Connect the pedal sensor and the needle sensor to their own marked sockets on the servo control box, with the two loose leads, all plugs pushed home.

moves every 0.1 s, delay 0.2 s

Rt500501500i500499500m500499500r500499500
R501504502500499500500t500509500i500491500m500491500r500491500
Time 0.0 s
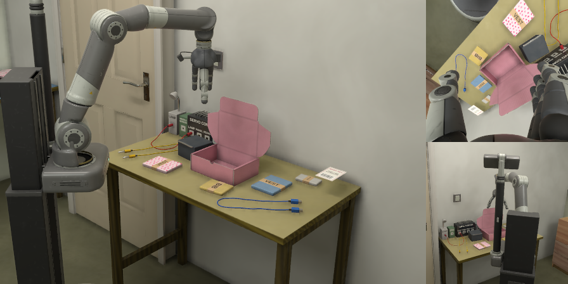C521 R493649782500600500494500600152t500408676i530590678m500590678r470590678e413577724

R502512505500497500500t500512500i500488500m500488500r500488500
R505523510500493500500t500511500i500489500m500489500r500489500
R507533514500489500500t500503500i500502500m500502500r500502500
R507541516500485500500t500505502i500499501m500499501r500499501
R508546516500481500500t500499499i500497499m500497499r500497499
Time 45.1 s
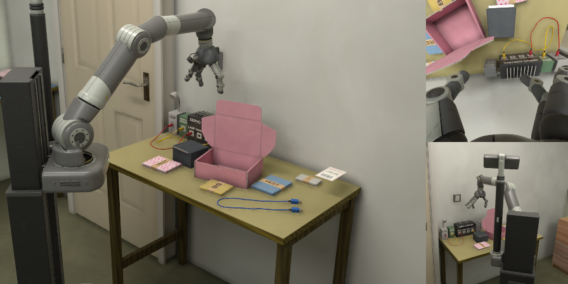C521 R500653830511599508441500581105t500430676i530621660m500559678r470625657e430594749

R528489443499541504500t500509500m500488500
R530497442499544504500t500510500m500488500
R532502444500545504500t500510500m500488500
R532507448501545504500t500510500m500495500
R531510451501545504500t500509500m500495500
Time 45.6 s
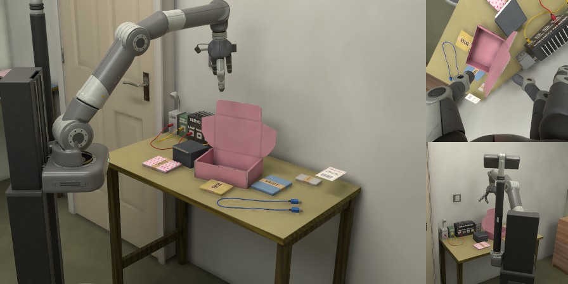C521 R514644800507600500514499599076t500442676i530621660m500541678r470625657e431590741

R531512453502545503500t500511500m500496500
R532513455502545502500t500512500
R532514457503545502500t500512500
R532518459504545501500t500502499m500496499
R533519460504545500500t500508498i500501499m500485496r500497503
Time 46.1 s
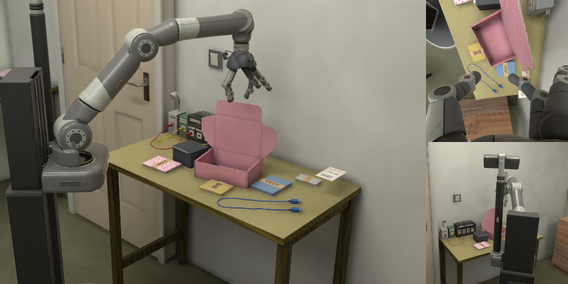C521 R531650773500600501585499552055t500456676i530621660m500534678r470625657e439594735

R534520460504545500500t500502500i500504496m500499500r500499500
R535523461503545499500t500509499i500502498m500491498r500498502
R536526463503545498500t500503501i500505496m500508502r500501499
R535530464504545497500
R536535465503545496500
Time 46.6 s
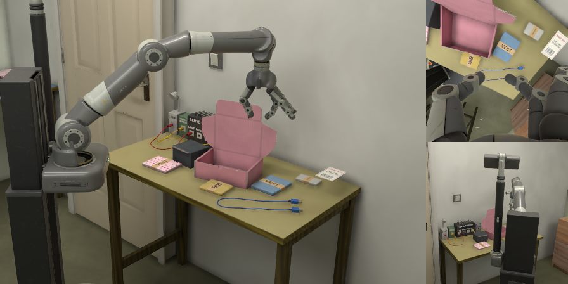C521 R550662751504600507594499467039t500464675i530620661m500526676r470624658e449601729

R535540467502544496500i500504496r500502498
R534545471502541496500
R530550475501537496500m500501500
R526554478501533496500i500504496
R522558484500525496500
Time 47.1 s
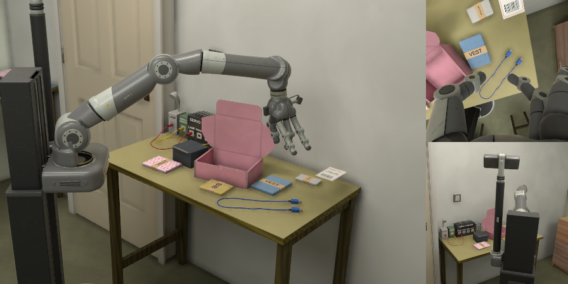C521 R569684732514599504539498408045t500465676i530622660m500533678r470623659e459613725

R517560488500517497500
R512558492500509498500
R507553495
R503541499
R501527500
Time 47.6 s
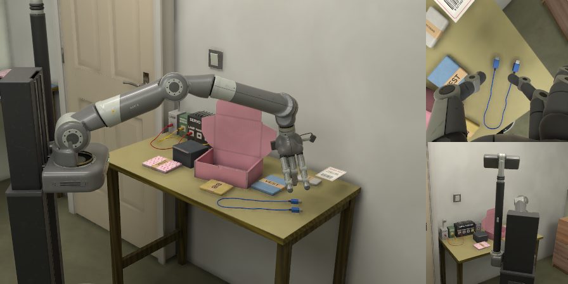C521 R578716724518598499503498400045t500465676i530622660m500533678r470623659e468629726

R500513501
hold
hold
hold
R499505501499500500500t500504500i500503497m500496500r500502498
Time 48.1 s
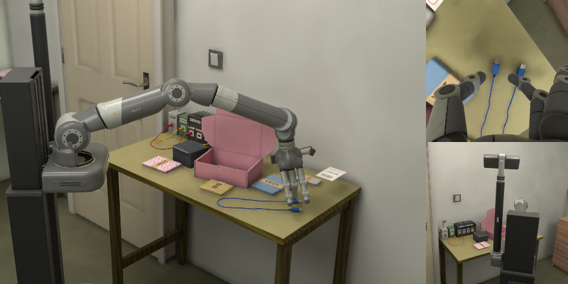C521 R579726724519598499504498400045t500465676i530622660m500533678r470623659e470634726

R499512502499499500500t500505500m500495500
R499517502499499500500t500505500
R499518502t500505500m500495500
R499515501t500505500m500495500
R499511501t500505500
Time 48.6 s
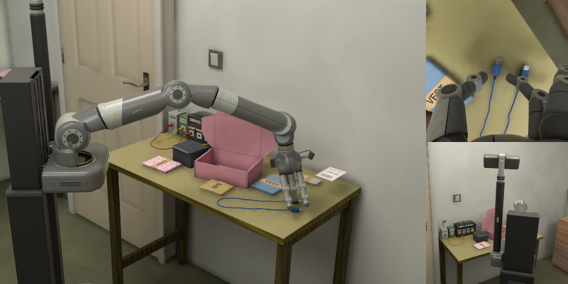C521 R579732725519598497505496400037t500469676i530621660m500529678r470622659e471636727

R500505500t500505500m500495500
Rt500505500m500495500
R500504499
Rt500505500m500495500
Rt500505500m500495500
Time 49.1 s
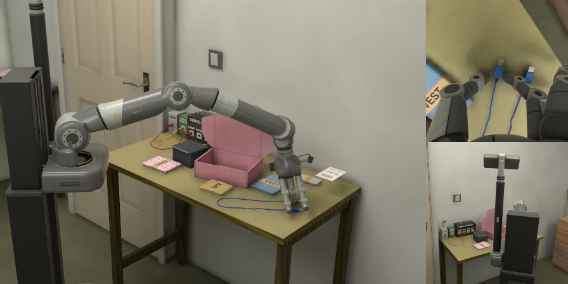C521 R578735726519598498505497400024t500474676i530621660m500522678r470622659e471637727

Rt500505500
Rt500505500m500495500
Rt500505500m500495500
Rt500501499m500498499
Rt500504498i500501499m500495497r500500499
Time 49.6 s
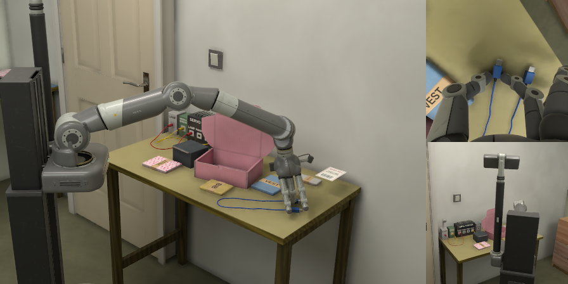C521 R578734726519598498505497400016t500478676i530621660m500517678r470622659e471637727

Ri500498502r500497503
Rt500505499i500496503m500495498r500495504
R500502498t500507498i500497503m500493498
R500493498t500511497i500497503m500486495r500497502
R500481500t500516494i500494505m500478491r500494504
R501464505499498499500t500513495i500493505m500481492r500492506
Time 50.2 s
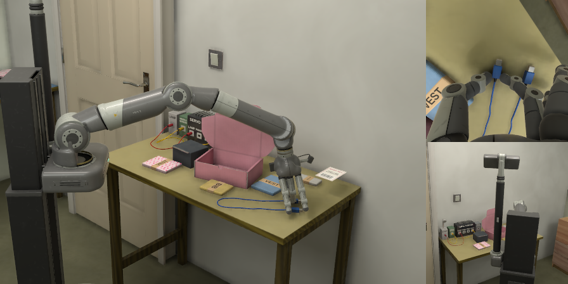C521 R578735725519598498505497400014t500478676i530617664m500516677r470617664e471638727

R502453508499497499500t500508498m500488496r500492505
R503449513500496497500t500506498i500496503m500491497r500492505
R504449518501494494500t500508498i500495503m500488496
R505451525501492491500t500507498m500490496r500493504
R507455531501491489500i500498501r500493503
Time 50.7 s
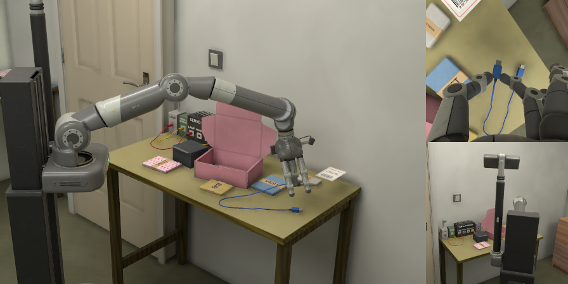C521 R580715729522598498509496400013t500479676i530610669m500515678r470607670e467629728

R507461537502490489500i500497501r500494503
R507465541503489489500t500508497i500497502m500488495r500496502
R506469544503489491500t500510496i500496502m500485494r500496502
R506473547502489493500t500511496i500495502m500483493
R504477550501489496500t500510496i500497501m500486494r500497501
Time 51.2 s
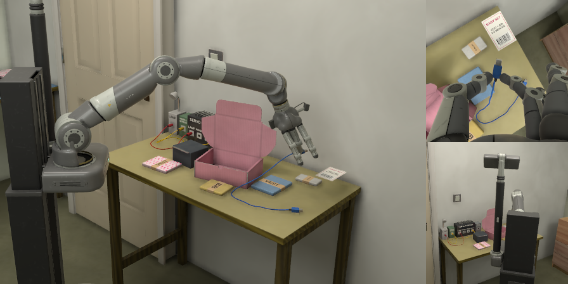C521 R584691747540591507526496404013t500479676i530604672m500516678r470599675e459614732

R501480552501489499500t500506498i500496502m500490497r500498501
R496482552500488500500i500495502
R490484551500488500500m500490496
R483487550500488500500
R476490549499488501500
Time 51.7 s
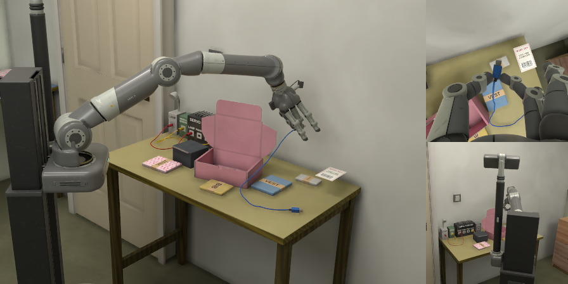C521 R585678775543589517546495411013t500479676i530598675m500516678r470595676e459619739

R470493546498489503500
R465496542496489505500
R461499538494489507500
R458502535493490508500t500507497m500488495
R456506532493491508500t500509497m500486494
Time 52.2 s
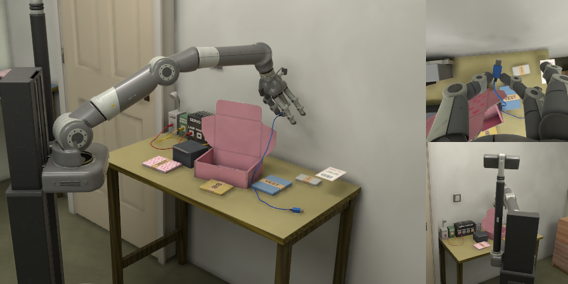C521 R571673802534591523565494424013t500479676i530594676m500516678r470594677e456620748

R453508530492491508500t500510496m500484493
R452511526492491507500t500512495m500482492
R452515524494492505500t500513495m500480491
R453521520496494503500t500514495m500478490
R456526517498495501500
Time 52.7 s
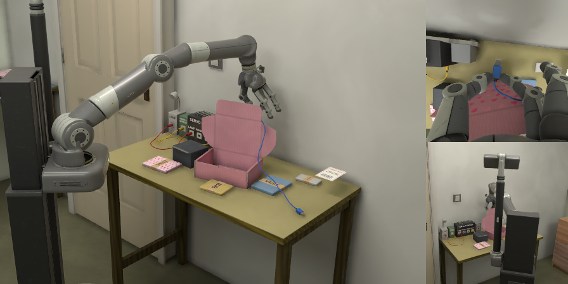C521 R546677820518597514578494438012t500480675i530594676m500515678r470594677e449619759

R462535514t500513495m500480491
R467542512500499501500t500514495m500477490
R475549509t500512495m500480491
R483552507t500513495m500479490
R490552505t500514495m500478490
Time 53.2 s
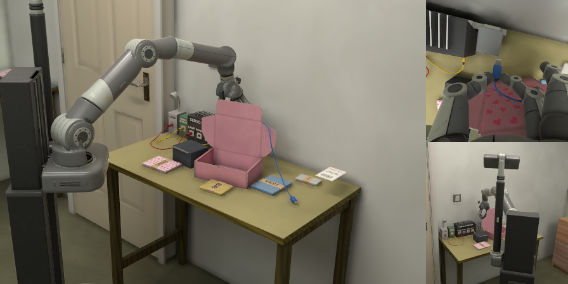C521 R523694829515598512583494445012t500480675i530594676m500515678r470594677e435607763

R494548504
R497538502
R499526500
R500513500
Rt500511496i500499500m500483493
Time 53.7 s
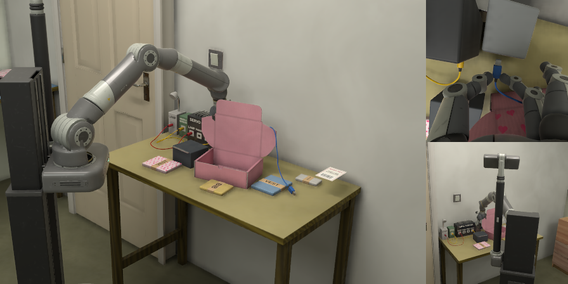C521 R518721832514598511583494445012t500480675i530594676m500515678r470594677e436613768

R500500500t500506498m500490496r500499500
hold
Rt500507498i500501500m500488496r500500499
R502498501502503501500t500509497m500486495
R504497503503507502500m500485494
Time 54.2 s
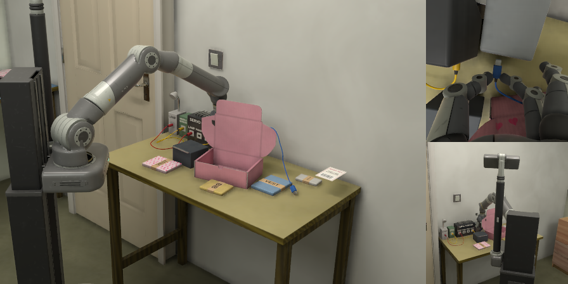C521 R518724832514598512583494445013t500480676i530593676m500516678r470593677e437615769

R505498503503506502500r500501500
R504500504
R504500504
R504500504
hold
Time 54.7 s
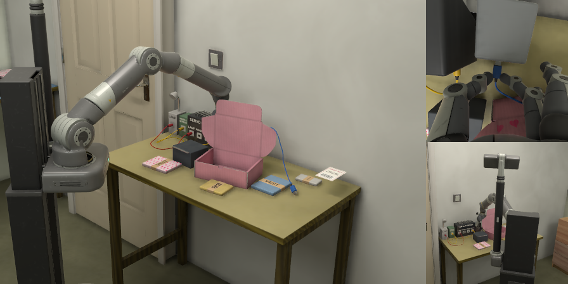C521 R520724834513598514579499439013t500480676i530595676m500516678r470595676e439616769

Rt500511496m500482493
Rt500513495m500479491
Rt500515494m500476489
Rt500519492m500472486
R503500504t500520491m500469484
R505500506
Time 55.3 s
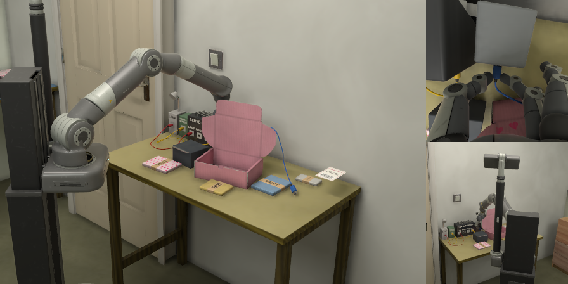C521 R520724834513598514579498439012t500480676i530595676m500515678r470595676e439617769

R507501508
R507501508
R508501509
R509502510
hold
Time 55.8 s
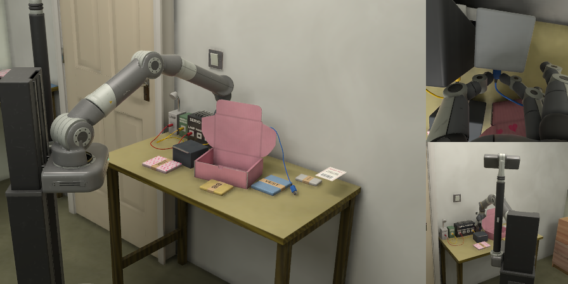C521 R522724836512598514579499439011t500481675i530595676m500515677r470595676e440620770

hold
hold
R504501504
R501501501
R499501499
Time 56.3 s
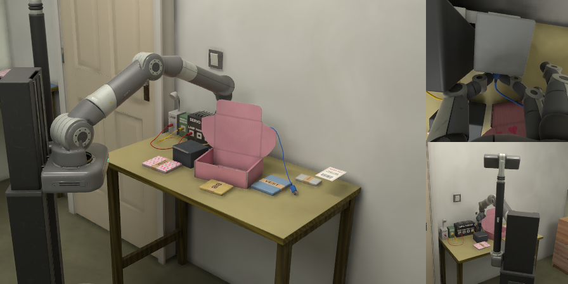C521 R522724836512598514579499439011t500480675i530595676m500515677r470595676e441622771

R497501497
hold
R498501497
hold
hold
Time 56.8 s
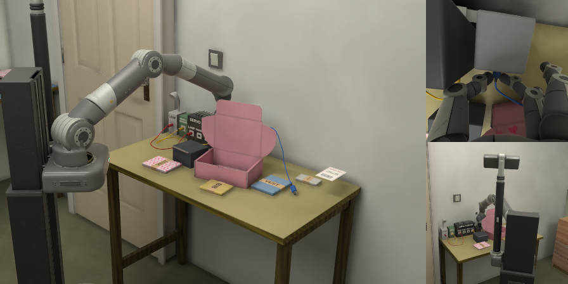C521 R522724836513598515579498439011t500480675i530595676m500515677r470595676e440619770

R498500498t500517493i500503499m500474487r500503499
R498498497t500504497i500514492m500491495r500514493
R498491497t500489500i500521488m500511500r500521487
R497481497t500484501i500521487m500518501r500524484
R497467497t500483501i500519487m500520501r500518487
R499457498t500489501m500513501r500512491
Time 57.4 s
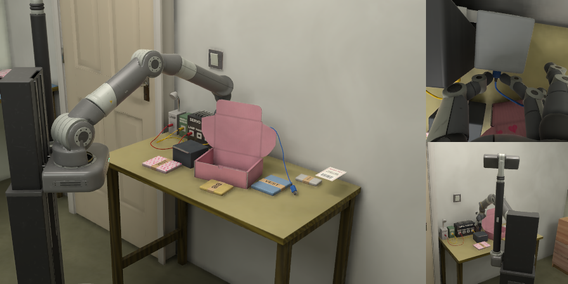C521 R522723836513598514579498439014t500479675i530606671m500516677r470605671e440618770

R500448499t500496500i500507494m500505500
R500440499
R500437499m500499500
R502438499
R504439498
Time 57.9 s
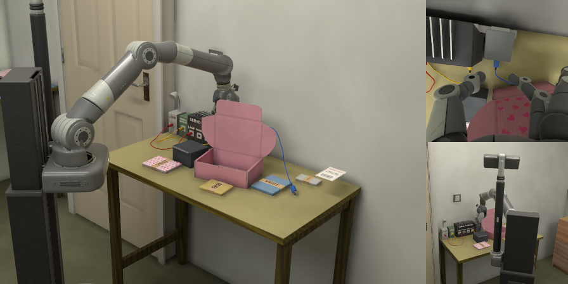C521 R521698835514598515579498439046t500464676i530624657m500534678r470625657e435609766

R506438496
R508440490
R510444482
R515453469499499500500
R519463456499497500500
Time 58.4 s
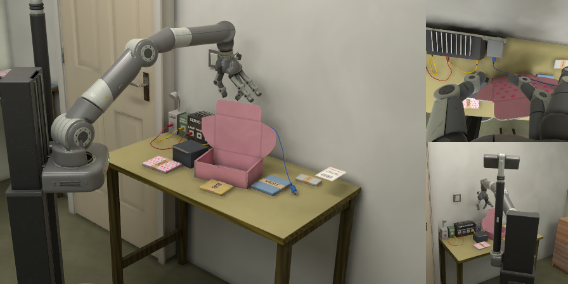C521 R523663833514598515579498439046t500464676i530625657m500533678r470625657e436608763

R523476448498492500500
R525487445497486499500
R527496444496482499500
R527500443496481498500
R528505444496479497500
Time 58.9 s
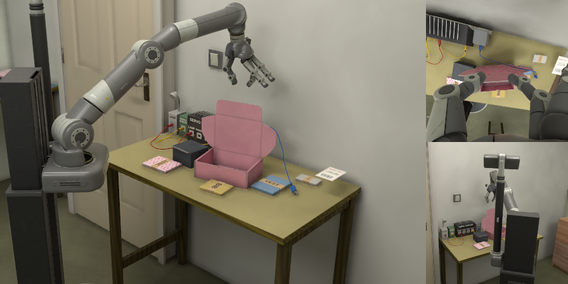C521 R534645809513598514586496449046t500464676i530625657m500533678r470625657e443606753

R528509446496477496500
R530514447496476496500
R531518449497475496500
R532523452497475495500
R532528456497476494500
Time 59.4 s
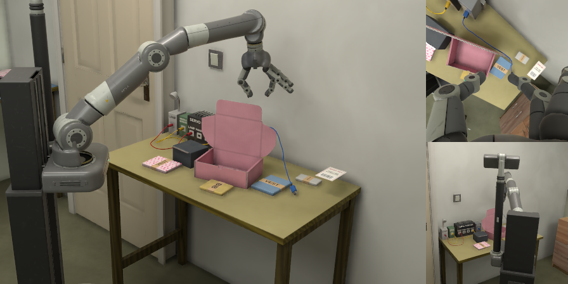C521 R549649778513598512599488490046t500464676i530625657m500533678r470625657e450606739

R532535461498477495500
R532540466499479495500
R530547472499481495500
R526550479500483495500
R522554486500487496500
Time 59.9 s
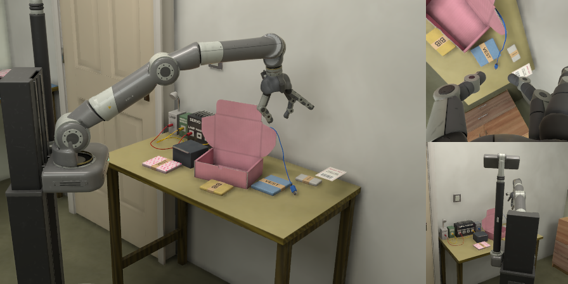C521 R567666754516598515591480535046t500464676i530625657m500533678r470625657e460614726

R519558491500491497500
R516560496
R513559499
R509554502
R506546503
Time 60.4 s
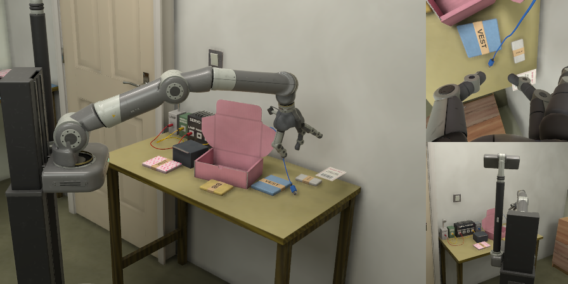C521 R578697746517597518580476554046t500464676i530625657m500533678r470625657e469629721

R504534503
R503524502
R502512502
R500503501500500500500
hold
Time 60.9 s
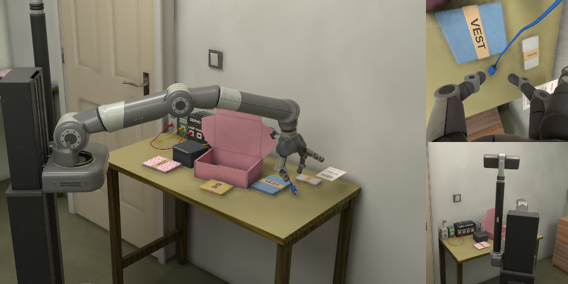C521 R582720747517597518580475554046t500464676i530625657m500533678r470625657e473640721

hold
R500504500500505497500t500504500m500496500
R499507501500509494500t500505500m500495500
R498510503499512493500m500495500
R499514504499514492500t500501500m500499500
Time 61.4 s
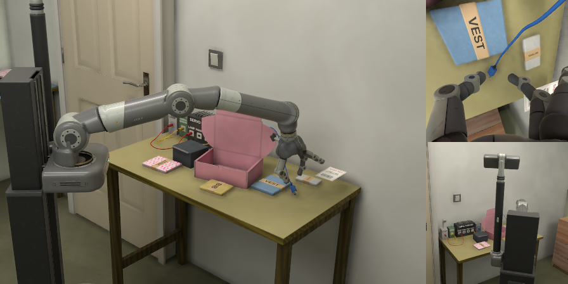C521 R582722747520596518582474552045t500465676i530625657m500533678r470625657e472638721

R499517505500515491500t500506499i500498502m500491498r500498502
R499515504500515491500t500502500i500500499m500498500r500499500
R499513503499514491500t500506499i500498502m500491498r500498501
R500511502499513491500t500500501i500500499m500502501r500501499
R500507501501511491500i500504496r500505496
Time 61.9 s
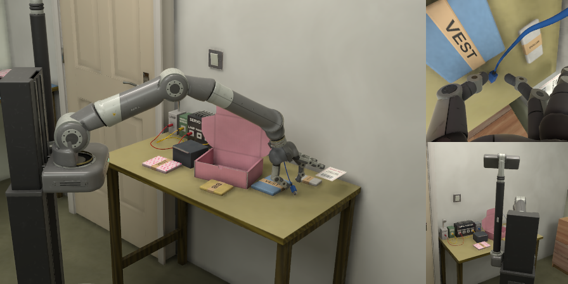C521 R582729749538592509587461529030t500471675i530624657m500525677r470624657e467626727

R501503500503510491500i500504496r500505496
R501501499504511490500r500503497
R501501499504511489500t500498500i500505496
R499500499503511489500m500501500r500501499
R499499499503510490500t500497500i500503497r500503497
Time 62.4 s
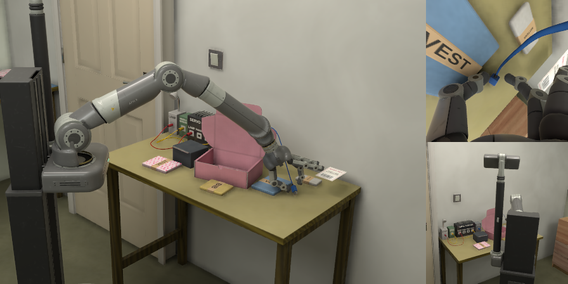C521 R583732749554584502584446508030t500472676i530621660m500526678r470624657e462622736

R499500500502506493500
Rt500497501
hold
hold
hold
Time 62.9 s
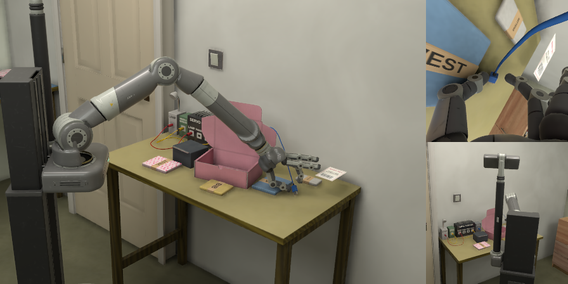C521 R583730748566575497575434494032t500471675i530625657m500527678r470622659e458620745

R500503500501502500500t500503500m500496500r500502498
R500503500503503500500t500505500m500495500
R499503500503503500500m500495500
R499503499503504500500t500504500m500495500r500503497
R499503500503504500500t500504500m500495500
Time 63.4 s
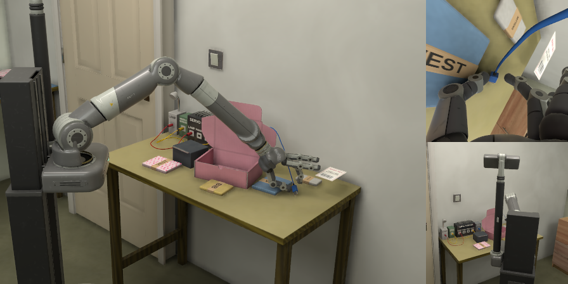C521 R583731748566575497575434491028t500473676i530625657m500524678r470622660e458620745

R500502500503503500500t500504500m500495500
Rt500504501m500495500
Rt500504501m500495500
Rt500501500i500499501m500496499r500503497
R500501500t500504498i500493506m500492497r500499500
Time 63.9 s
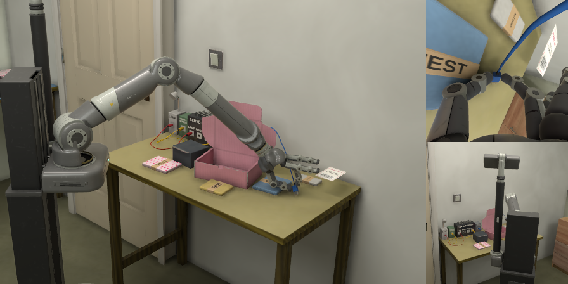C521 R582731747565576497574435483016t500479676i530625657m500518678r470621661e458620745

Rt500505498m500491497r500497502
Ri500493506r500497503
Ri500492506r500499501
Ri500492506
R501499500t500506498i500493505m500490497
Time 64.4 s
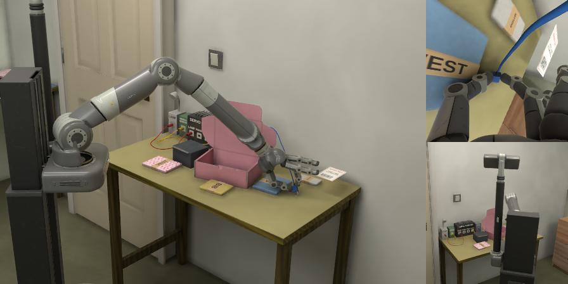C521 R582731747566576497574435483013t500480676i530619662m500517678r470614666e458620745

R502491500500497499500t500510497i500493504m500484494r500499501
R505481499499493499500t500513495i500493504m500479491r500496502
R509468498497487498500i500492505r500495504
R514458501495483497500i500492505r500495503
R520454505492480497500i500492504r500492505
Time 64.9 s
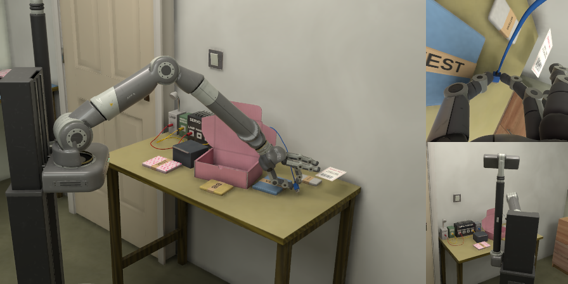C521 R583728747566575500574434487012t500480676i530607670m500516678r470614666e458617741

R525454510490478497500r500494504
R528456514487478496500i500496502r500494504
R528458517484477495500i500496502r500495503
R524459521483477495500r500498501
R518460521483477496500
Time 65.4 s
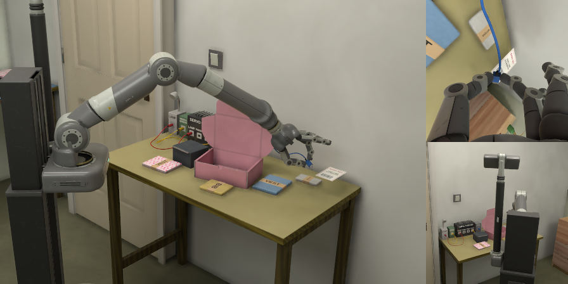C521 R595704751568572513568432527012t500480676i530598675m500516678r470605672e459613725

R507459525483477497500r500499500
R496460529483477498500
R485462533485478499500
R477466533486481501500r500497501
R471471533487483502500r500496502
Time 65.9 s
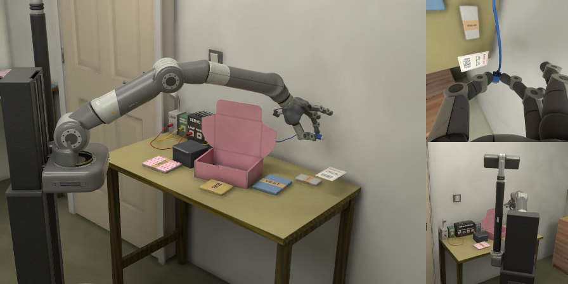C521 R601681765565574518541446574012t500480676i530595676m500516678r470601674e463618724

R467475534489484503500
R464479534490485503500r500496502
R462482533490486503500
R460487534491487504500
R459490533492487504500
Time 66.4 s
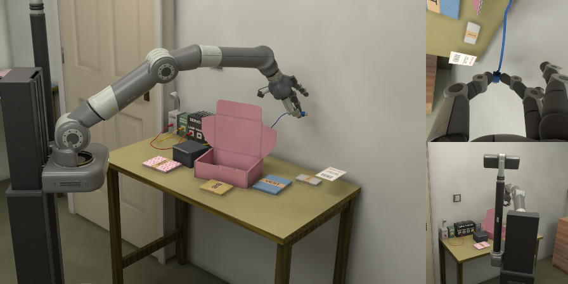C521 R585665783556581520513467593012t500480676i530595676m500516678r470597676e456610731

R459493532493488504500
R458495531493489504500
R458498530494490503500
R461500527495491503500
R469501520496493503500
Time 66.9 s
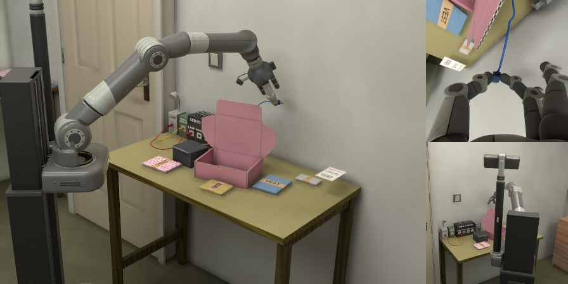C521 R563660802545587520491482598012t500480676i530595676m500516678r470595676e447602737

R480501514497495502500
R490501507
R496500502500499501500
R500500500
hold
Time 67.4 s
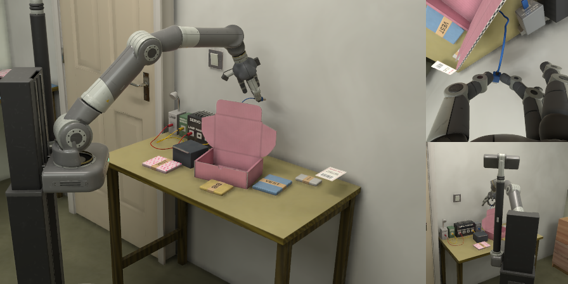C521 R548660812540590519481488597012t500480676i530595676m500516678r470595676e441597740

hold
hold
R499499500
R493500505499498500500
R484500512498496500500t500514495m500479491r500499500
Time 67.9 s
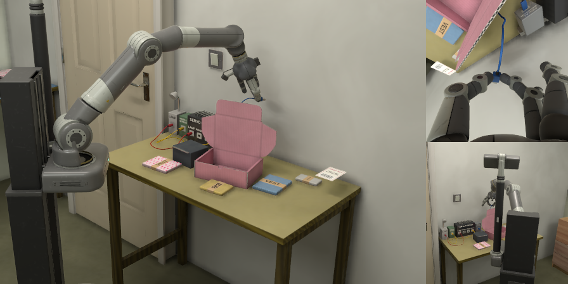C521 R548660812540590519480488597012t500480676i530595676m500516678r470595676e441598740

R473500519498494500500
R466500524497493501500
R462501528497492501500
R460503530497491501500
R458504530496490501500
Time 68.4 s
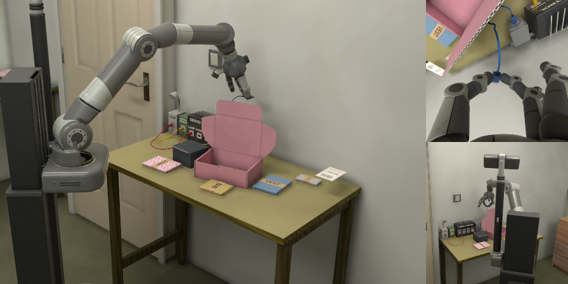C521 R535661822537591519470492595012t500481676i530595676m500516678r470594676e437595742

R458505530496489501500
R459507530497489500500
R459509529497489500500
R459512528497488500500
R460518526497487499500
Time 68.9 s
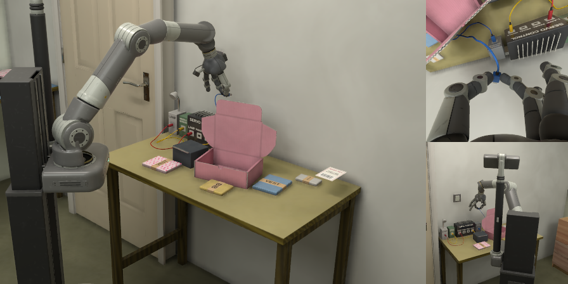C521 R512664839533592520452498588012t500481676i530595676m500516678r470594676e430592747

R462525521498487498500
R465531516499487498500
R472539508500488497500
R479545501501490496500
R486548496501491496500
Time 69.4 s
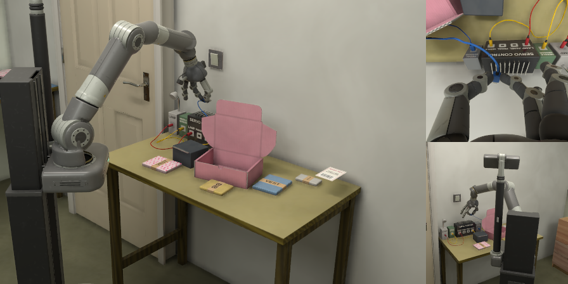C521 R492678851530592524432503573012t500481676i530595676m500516678r470594676e425591750

R491550494502492496500
R496552494502494496500
R499551494502494497500
R501548497502495497500
R504544499501497498500
